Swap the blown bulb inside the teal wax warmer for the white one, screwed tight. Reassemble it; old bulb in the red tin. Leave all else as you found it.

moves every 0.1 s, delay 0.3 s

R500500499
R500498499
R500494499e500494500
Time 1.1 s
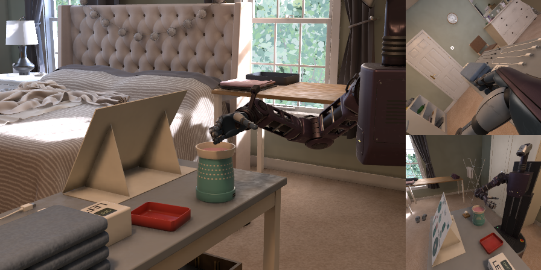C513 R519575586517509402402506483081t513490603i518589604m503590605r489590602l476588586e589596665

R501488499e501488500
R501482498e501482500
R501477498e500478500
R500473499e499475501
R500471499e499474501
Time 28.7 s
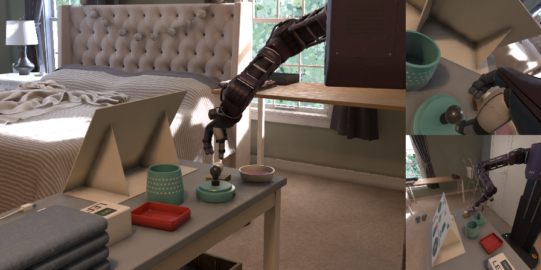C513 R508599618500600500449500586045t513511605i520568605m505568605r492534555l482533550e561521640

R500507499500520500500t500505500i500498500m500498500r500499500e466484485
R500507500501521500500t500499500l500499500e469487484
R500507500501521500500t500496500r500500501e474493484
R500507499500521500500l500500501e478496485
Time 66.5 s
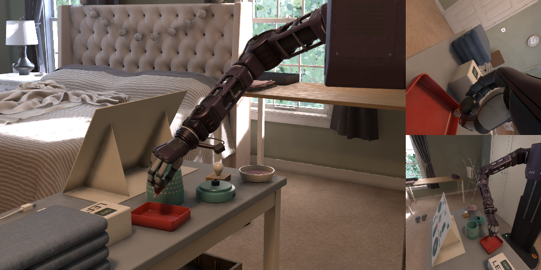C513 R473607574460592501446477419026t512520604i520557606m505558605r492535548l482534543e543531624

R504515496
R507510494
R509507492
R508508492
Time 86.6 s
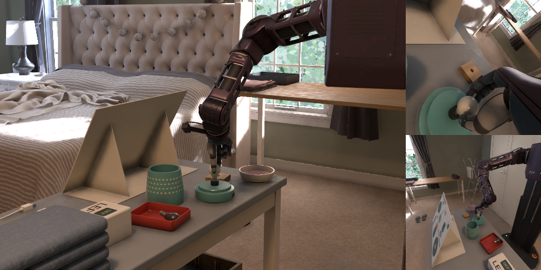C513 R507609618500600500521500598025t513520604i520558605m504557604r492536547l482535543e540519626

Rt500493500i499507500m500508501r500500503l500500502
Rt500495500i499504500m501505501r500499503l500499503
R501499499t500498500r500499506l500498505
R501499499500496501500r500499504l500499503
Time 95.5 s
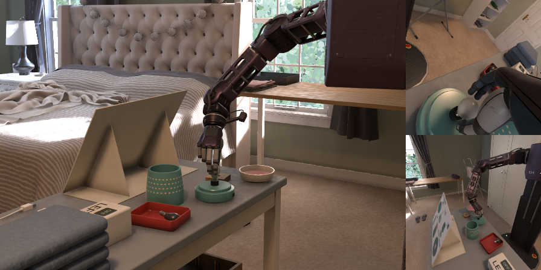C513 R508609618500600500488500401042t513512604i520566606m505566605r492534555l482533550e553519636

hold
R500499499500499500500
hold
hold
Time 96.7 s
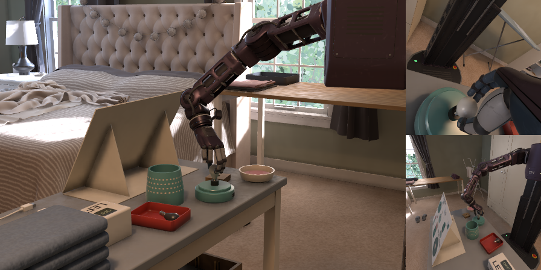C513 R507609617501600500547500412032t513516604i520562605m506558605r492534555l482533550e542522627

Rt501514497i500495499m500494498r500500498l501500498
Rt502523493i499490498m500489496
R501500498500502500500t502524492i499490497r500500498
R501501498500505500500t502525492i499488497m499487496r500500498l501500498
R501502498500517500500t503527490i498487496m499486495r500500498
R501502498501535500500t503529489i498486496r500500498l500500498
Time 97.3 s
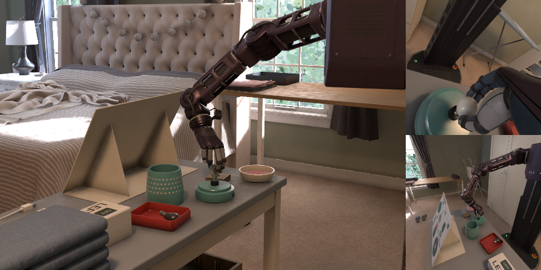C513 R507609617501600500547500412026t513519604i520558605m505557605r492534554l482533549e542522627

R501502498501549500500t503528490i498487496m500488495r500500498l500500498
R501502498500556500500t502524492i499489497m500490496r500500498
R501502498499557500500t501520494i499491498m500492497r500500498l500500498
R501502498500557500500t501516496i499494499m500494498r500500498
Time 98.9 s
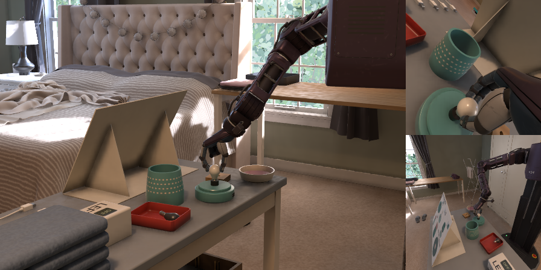C513 R507609618500600500411500546024t511519604i520556605m505556605r491536547l482535543e566522641

R500503497501557499500t504515496i499494499m500493498e440478467
R499502498501557499500t504520494i499489497m500489496e446478465
R499502498501546500500t501510498i499494499m500494499e465488473
R499502498501525500500t499500500i500501500m500501500
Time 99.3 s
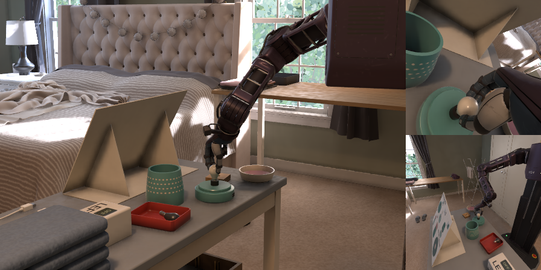C513 R507610618500600499468501595026t512520604i520558605m505558605r491536547l482535543e553525634

Rt500497500i500503500m500503500
Rt500496500i500504500m500504500
Rt501493500i500507500m500507500r500500501l500500501
Rm501507500r500499504l500499504
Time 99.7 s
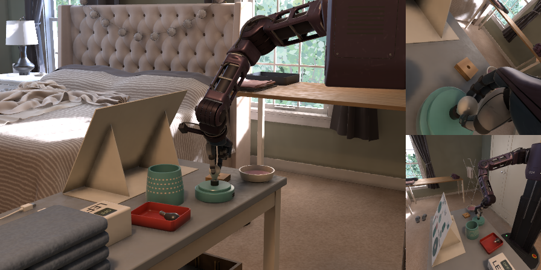C513 R507610618500600500527500596026t512520604i520559605m504558605r491536547l482535543e538519624

Ri500503500r500499503
Rm501501500r500499505l500499502
R501499500500489500500r500499504l501499503
R500499500500468500500r500499504
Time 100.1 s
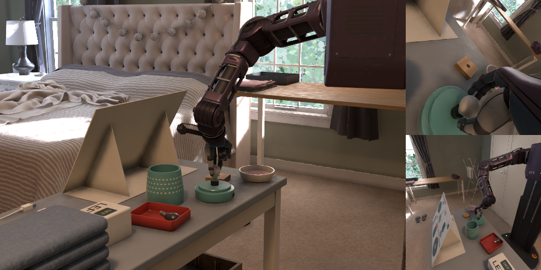C513 R507610617500600500527500596039t513514604i520566605m505565605r492535549l482534544e537519624

R500499499499451500500r500500502
R501499498499444500500r500500501l500500502e526496524
R501499498499442500500r500500501e542504532
R501499498500443501500e552511533
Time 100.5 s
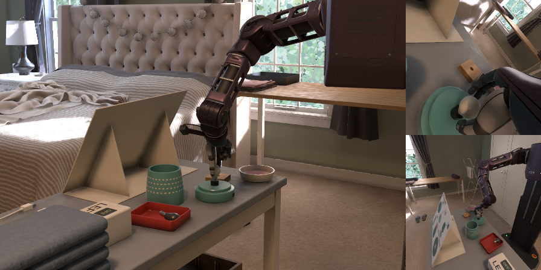C513 R507610618500600500510500599042t513512604i520566605m506566605r492534554l482533548e538518625

R501499499500443501500e557511530
R501499499500442501500e556508525
R500499500500443501500
R500499500500443501500
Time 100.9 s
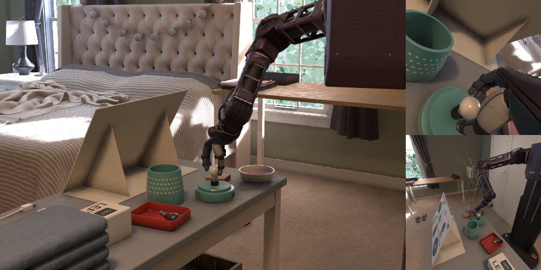C513 R507610617501600500438501579042t513512604i520566605m506566605r492534555l482533550e552518636

R500499499499442501500
R500499499499443500500
R500499500499443500500
R499498500499443500500e477494492
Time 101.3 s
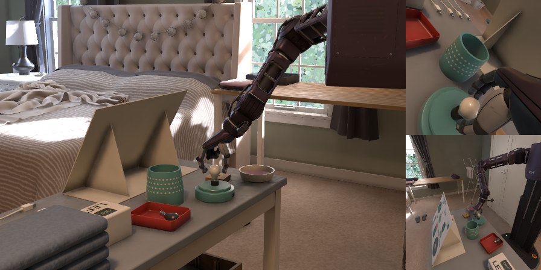C513 R507610617501600501401501512042t513512604i520566605m506566605r492534556l482533550e567518643

R499498500499442500500e482507491
R501499500500442499500e486520490
R502500501501444499500
R501500501501444499500
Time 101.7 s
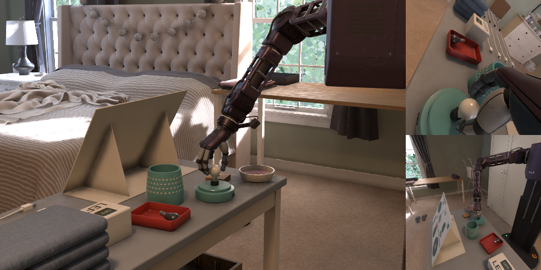C513 R507610617499600500421500438042t513512604i520566605m506566605r492534556l482533550e562512642

R500499499500443500500
R499499498500443500500
R499499498500455499500
R499498498500476499500
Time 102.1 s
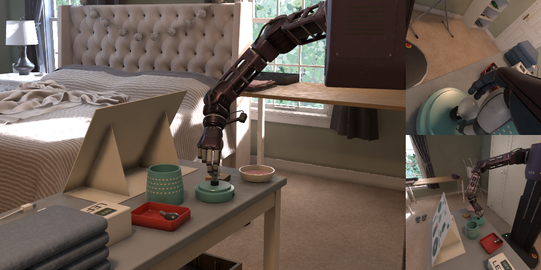C513 R508610617500600501488501401042t513512604i520566605m506566605r492534556l482533550e554519636

hold
R501500499500499500500
R500500499
hold
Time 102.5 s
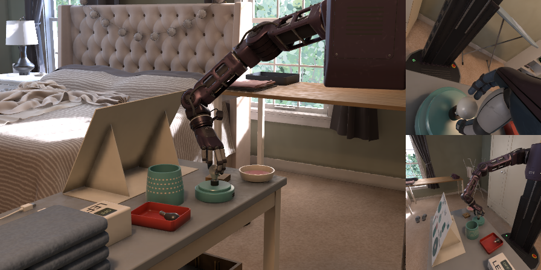C513 R507610617501600500546500411042t513512604i520566605m506566605r492534556l482533550e542523628

Rt500505500i500495500m500496500
hold
R501499499t500505500i500495500m500496500
Rt500504500i500496500m500496500
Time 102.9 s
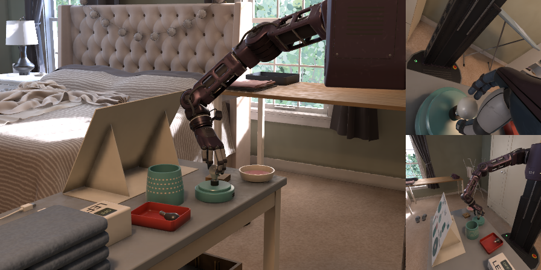C513 R507610617501600500547499412042t513512604i520566605m506566605r492534556l482533550e542523627

Rt500504500i500496500m500496500
Rt500499500i500496500m500496500
Rt500498500i500496500m500496500
Ri500501500m500496500
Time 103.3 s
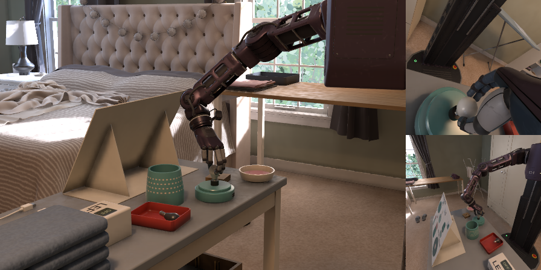C513 R507610617501600500547500412032t513517604i520560605m506561605r492534556l482533550e542523627

Rm500496500
Rt501513498i499494499m500496499r500500499l500500499
Rt502525494i499487497m499490496r500500497l501500498
Rt501521495i499489497m499491496
Rt502520494i499490497m499490496l501500498
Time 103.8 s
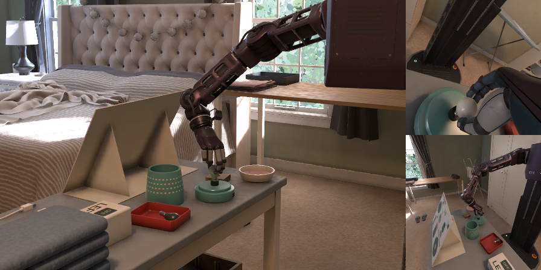C513 R507610617501600500547500412030t513515604i520559605m506557605r492534556l482533550e542523627

R501501499500503500500t502521493i498489496m500490495r500500498l501500498
R501502499500509500500r500500498
R501502499500526500500t502523493i498488497m500489496r500500498l500500498
R501502499501543500500t503526491i499487496m499488495r500500498l500500498
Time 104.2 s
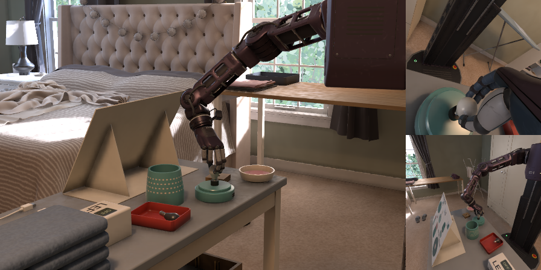C513 R507609617501600500546500411025t513519604i520557605m505556605r492534553l483533548e542523627

R501502499500554500500t503530489i498485495m499487494r500500498
R501502499500557500500t503531488i498484495m499486494r500500498l500501498
R501502499500558500500r500501498
R500502499500558500500
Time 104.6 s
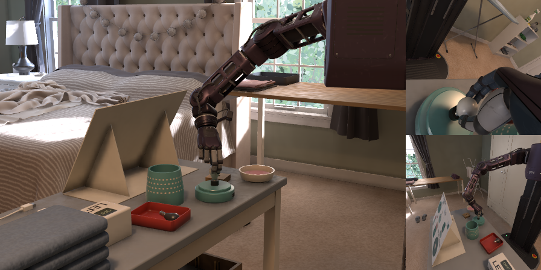C513 R507610617501600501508501400024t512519604i520556605m505556604r492534550l483533545e548522632

R500502498500557500500
R500502498500557501500
R500502498500557501500t505531488r500501499l500501499
R500502498499557501500e503500501
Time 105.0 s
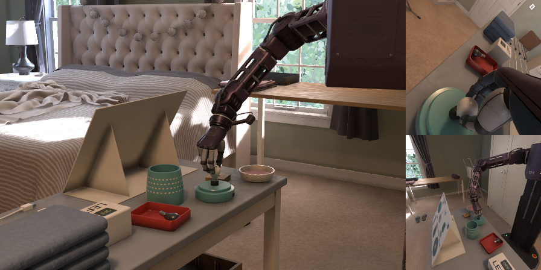C513 R507610617501600500436501423024t511519604i520556605m504555604r492534548l482534544e562517641

R500502498500557500500e511518501
R501502498500557499500e517533500
R501502499500556499500
R501502499500557499500
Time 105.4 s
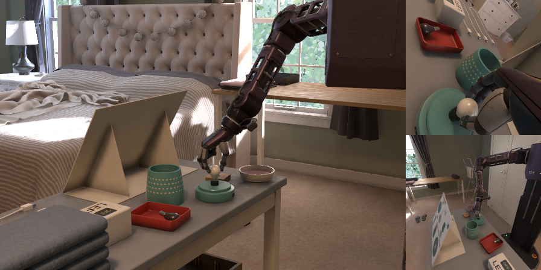C513 R507610617499600500401499490023t510519604i520555605m504554604r492535547l482535543e563512642

R501503498500557499500e479523484
R501503497500557500500e471519480
R501503496500557499500e456503476
R501503496500557499500e441484469
